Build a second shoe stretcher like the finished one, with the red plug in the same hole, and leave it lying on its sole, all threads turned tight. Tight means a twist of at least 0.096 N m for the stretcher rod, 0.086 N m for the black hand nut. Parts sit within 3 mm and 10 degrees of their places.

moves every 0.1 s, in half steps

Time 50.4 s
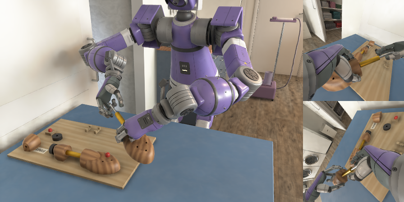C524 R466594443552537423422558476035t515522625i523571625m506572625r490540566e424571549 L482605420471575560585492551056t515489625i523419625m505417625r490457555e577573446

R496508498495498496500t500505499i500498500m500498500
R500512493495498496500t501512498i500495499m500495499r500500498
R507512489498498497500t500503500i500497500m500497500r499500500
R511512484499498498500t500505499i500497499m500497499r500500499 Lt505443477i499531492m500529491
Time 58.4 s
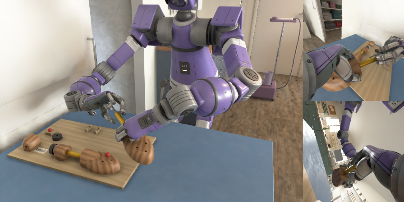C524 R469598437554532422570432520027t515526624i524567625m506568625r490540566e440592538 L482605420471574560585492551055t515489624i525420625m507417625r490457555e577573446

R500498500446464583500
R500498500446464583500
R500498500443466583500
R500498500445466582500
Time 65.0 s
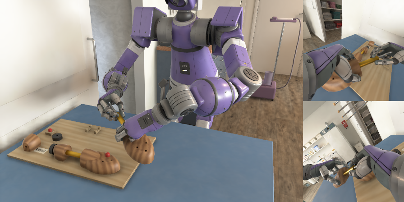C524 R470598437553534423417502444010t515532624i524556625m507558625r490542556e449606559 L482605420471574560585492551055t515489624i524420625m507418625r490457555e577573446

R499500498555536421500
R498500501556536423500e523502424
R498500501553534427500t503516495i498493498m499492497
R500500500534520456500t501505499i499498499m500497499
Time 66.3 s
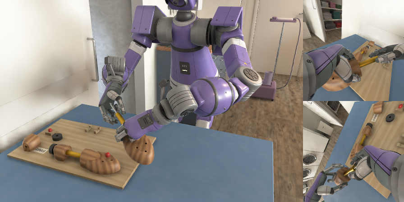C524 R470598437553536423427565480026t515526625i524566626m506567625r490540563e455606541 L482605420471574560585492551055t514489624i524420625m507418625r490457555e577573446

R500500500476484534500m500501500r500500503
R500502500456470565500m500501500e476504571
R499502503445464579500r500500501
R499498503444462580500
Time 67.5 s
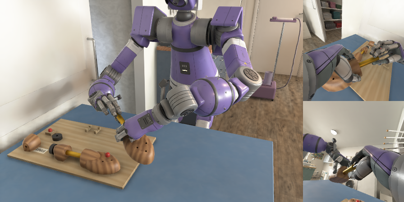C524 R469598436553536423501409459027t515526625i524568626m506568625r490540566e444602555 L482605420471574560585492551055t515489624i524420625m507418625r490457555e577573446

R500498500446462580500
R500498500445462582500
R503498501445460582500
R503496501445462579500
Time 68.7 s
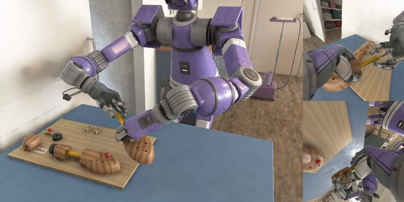C524 R469598436553535423557553563027t515526625i524568626m506568625r490540566e433575529 L482605420471574560586492551055t515489624i524420625m507418625r490457555e577573446

R501500502446464580500
R500498500446464580500
R500498500448464579500
R500500500448464579500
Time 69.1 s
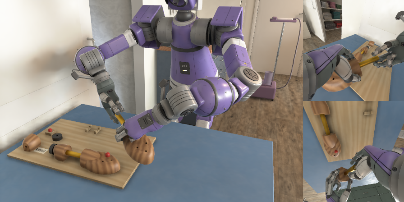C524 R470598436553535423495592539027t515526625i524568626m506568625r490540566e429571534 L482605420471574560586492551055t515489624i524420625m507418625r490457555e577573446

R500500500445464582500
R498500501445464579500
R498500501445464579500
R500498500449468574500
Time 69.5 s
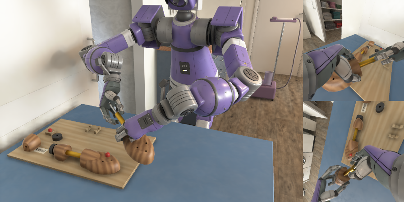C524 R469598437554536423436577491027t515526625i524568626m506568625r490540566e426572541 L482605420471574560586492551055t515489624i524420625m507418625r490457555e577573446

R503498501466480547500
hold
R500500500498500501500
hold
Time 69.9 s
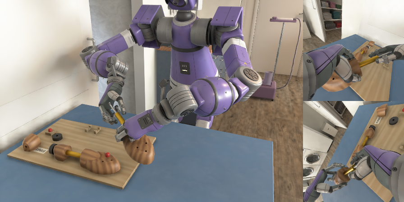C524 R470598437553535423424559474027t515526625i524568626m506568625r490540566e426573544 L482605420471574560586492551055t515489624i524420625m507418625r490457555e577573446

R498500501500500500500t500503500i500496500m500497500
R499502498t500505499i500497499m500498499
R499502498502498499500t501511497i499494498m500495498r500500498
Rt500502500i500498500m500499500r500500501
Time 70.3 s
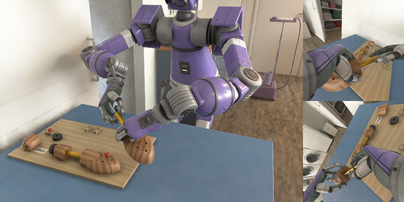C524 R470598436554535424424560474016t515533623i523563624m506564624r490540565e426573544 L482605420471574560585492551055t516489624i524420625m507418625r490457555e577573446

Rt501507498i500496499m500496499r500500499
Rt501513496i499494498m500494498r500500497
Rt501513496i499494498r500500497
Rt502515495i499493498m500494498r500500497
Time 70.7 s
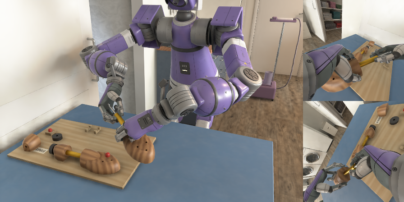C524 R470598436554535424424560474011t515535623i523561624m506562624r490540563e426573544 L482605420471574560585492551055t517489624i524420625m507418625r490457555e577573446

R500500500512508481500r500500497
R498500501535524450500t502516494i499492498m499493498
R500500500552534428500r500500497
R500500500555536421500m499493497r500501497
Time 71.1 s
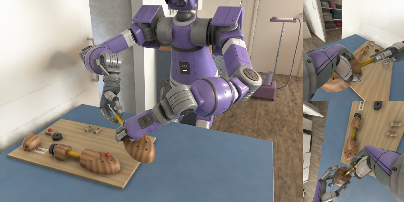C524 R470598436554535423452588507010t515536623i524560624m506561624r490540559e427572539 L482605420471575560585492551055t516489624i524420625m507418625r490457555e577573446

R500500500556536420500t502517494i499492497m500493497
R500498500557536417500 Lt505444478m498528492
R500498500555536418500i498491497r500501498
R500500500555536421500
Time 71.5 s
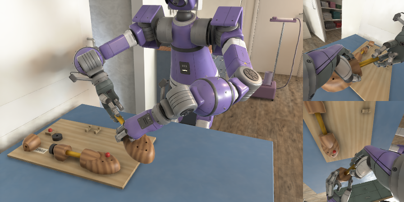C524 R470598436554535424517585551010t515536623i524560624m506561624r490542557e430572532 L482605420471574560586492551055t516489624i524420625m506418625r490457555e577573446

R500500500555536421500
R501500502556536420500
R501500502556536420500
R501500502555538418500
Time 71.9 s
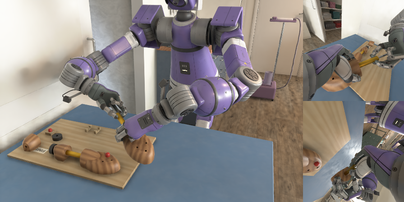C524 R470598436554536424571529564010t515535623i523559624m506561624r490542556e434576528 L482605420471574560586492551055t515489624i524420625m506418626r490457555e577573446

R500500500554538420500
R500498500553536422500
R501500502555536421500
R501500502555536421500
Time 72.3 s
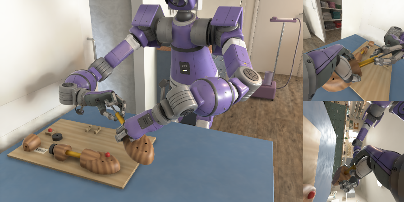C524 R470598436554536424582458539010t514535623i523559624m506561624r490542556e438585531 L482605420471574560586492551055t515489624i524420625m506418626r490457555e577573446

R501500502555536421500
R500500500555538418500
R500500500555538421500
R499500503555538421500t504517494r500501500
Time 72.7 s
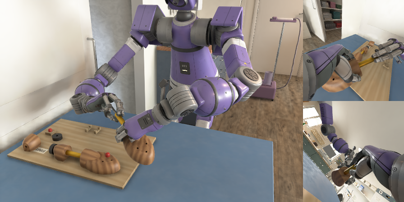C524 R470598436554536424544411490010t514535623i523559624m506561624r490542556e442596542 L482605420471574560585492551055t515489624i524420625m506418626r490457555e577573446

R501500502555538421500
R501500502555538421500 Lt505444478
R501498502555538421500
R500498500553536422500
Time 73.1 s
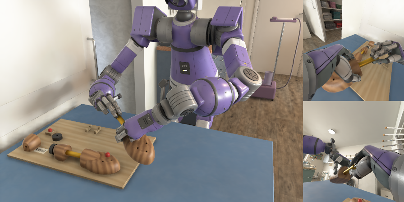C524 R470598436555535424480418447010t515535623i523560624m506560624r490543556e444602557 L482605420470574560585492551055t516489624i524419625m506418626r490457555e577573446

R500500500555538418500
R500500500556538420500
R498500501557538422500
R498502501557538422500
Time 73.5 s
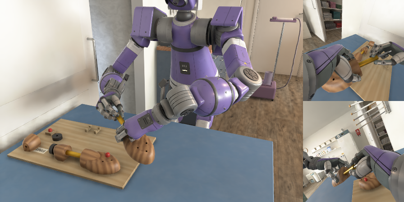C524 R470598436555535424428474436010t515535623i523560624m506560624r490543556e446604561 L482605420471574560585492551055t516489624i524419625m506418626r490457555e577573446

R497502499556538423500
R499500498556538420500
R500502500556536423500e523504431 Lt503444478
R498502501557536422500
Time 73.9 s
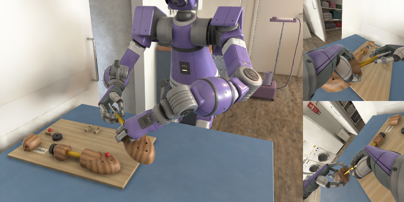C524 R470598436554534423419546463010t515535623i523559624m506560624r490543556e452607550 L482605420471574560585492552055t515489624i524420625m506418626r490457555e577573446

R498500501546528438500t501509497i499496499m500497499
R498500501521512473500t500501500i500500501m500499500
Rt500499500i500501500m500501500
R498500501501500502500t500499500i500502500m500502500
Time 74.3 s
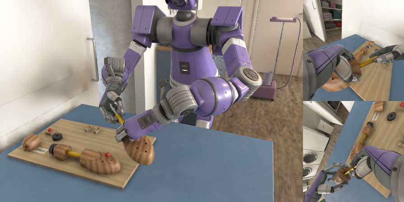C524 R470598436555535424428566479013t515533624i523560625m506561624r490543556e455606541 L482605420471574560585492551055t513489624i524420625m506417626r490457555e577573446

Rt501499499i500502499m500503499
Rt501499500i500503500m500503500
Rt501498500
Rm500500501
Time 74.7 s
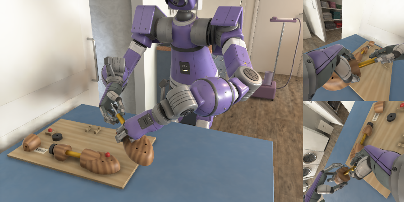C524 R470598436554535424428566479019t515530624i523563625m506564624r490543556e455606541 L482605420471574560585492551055t511489624i524420625m506417626r490457555e577573446

R500500500487492517500t500498499i500502500m500501500 Lt509444478m500529491
R499500498465478550500e482504554
R498500501448468572500i500501500
R499500503444462580500t500501500
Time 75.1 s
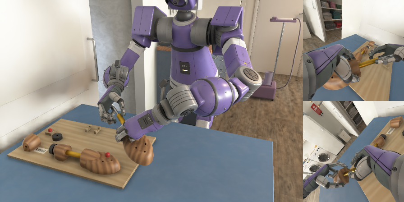C524 R470598436554535423416533456022t516528623i523565625m506565624r490543556e452606550 L482605420471574560585492551055t511489624i525420625m507417626r490457555e577573446

R502502503443462583500e473492566 Lt510444478
R501502502441462584500
R499502503442462581500t499502500
R498500501442462581500
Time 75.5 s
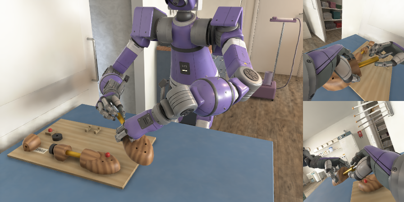C524 R470598436554535424441452435022t516529623i523565625m506565624r490543556e446604561 L482605420471574560585492551055t513489624i525420625m507417626r490457555e577573446

R500502500442462581500t499502500 Lt510444478m498529491
R500502500444464580500t499502500
R500502500444464580500
R501500502444462580500t500498500i500501500r500499503
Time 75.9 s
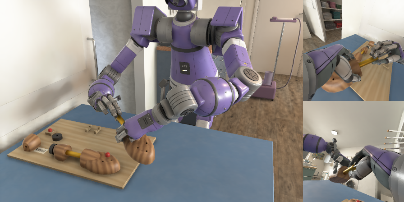C524 R470599436553535423501409459020t515531623i523565625m506565624r490543556e444601556 L482605420471574560585492551055t516489624i524420625m505418626r490457555e577573446

R501498502445462579500t500496501i500502501m500502501r500499505
R500498500444462580500r500499505
R500498500445462579500i500502500r500499505
R502498499445460582500t500499500r500499505
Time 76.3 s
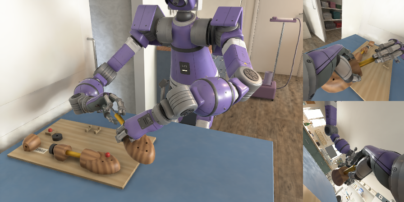C524 R470598436554535423561421507026t515527624i523567625m506567625r490541562e441595542 L482605420471574560585492551055t516489624i524420625m505418626r490457555e577573446

R500498500446462580500t500499500m500501500r500499504
R500496500446462580500
R500498500447464578500 Lt505444477
R500498500445464582500
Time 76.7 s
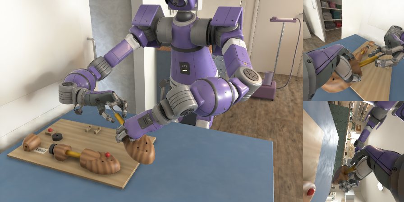C524 R470598436554535423584481550027t515526624i523568625m506568625r490541565e437584530 L482605420471574560586492551055t515489624i524420625m505418626r490457555e577573446

R501498502445462582500
R500498500446462580500
R500498500445464579500
R500498500445464579500
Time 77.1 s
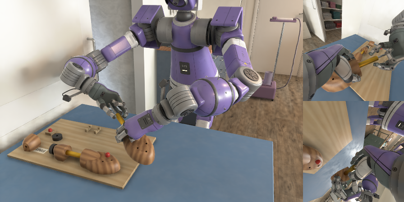C524 R470598436554535424557552564027t515526624i523568625m506568625r490541565e433575528 L482605420471574560586492551055t514489624i524420625m505418626r490457555e577573446

R500498500444464580500
R501500502444464580500
R501500502445464582500
R500500500446464580500
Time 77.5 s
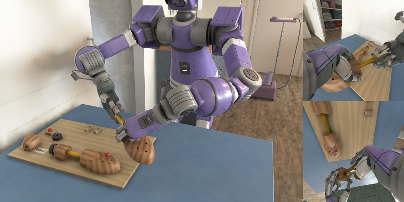C524 R470598436554535424494592538027t515526624i523568625m506568625r490541565e429571533 L482605420471574560586492551055t514489624i524420625m505418626r490457555e577573446

R500500500445464579500
R500500500445464579500
R500500500444464580500
R500498500444464580500
